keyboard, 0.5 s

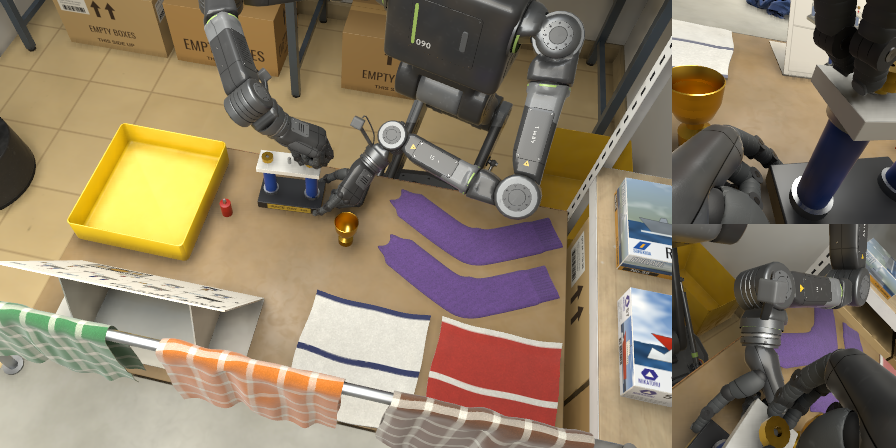R -45 1019 815, 4 100 0, 100 -4 1, 20, tips 15 28 125, 24 64 126, 6 63 126, -10 40 66, -21 39 59. L -26 1155 814, -76 64 9, 11 0 99, 50, tips 15 -2 124, 15 -91 125, 6 -45 63, -10 -43 56, -22 -41 51. Base. Camera 1173, 1 84 54, 100 -1 0

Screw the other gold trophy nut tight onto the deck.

R> x18 thumb 2 21 -6 index -2 -12 -3 middle -1 -6 -4 ring 0 0 -3 little 0 0 -3 L> x15
